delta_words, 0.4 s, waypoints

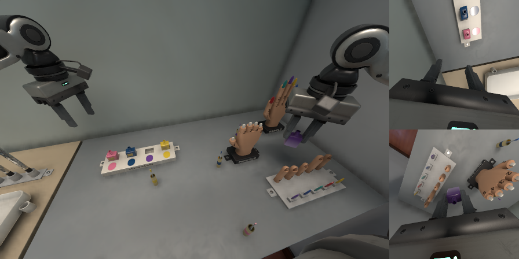R 278 246 260, 1 100 0, -89 0 45, 30. L -355 234 334, 0 100 0, -20 0 -98, 56. Base. Head -16 41. Camera 406, 0 65 76, 100 0 0

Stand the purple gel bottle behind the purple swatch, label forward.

R left 101 up 11 near 35 ccw 48 close 30 L left 3 near 1 ccw 1 B499500500 E500500
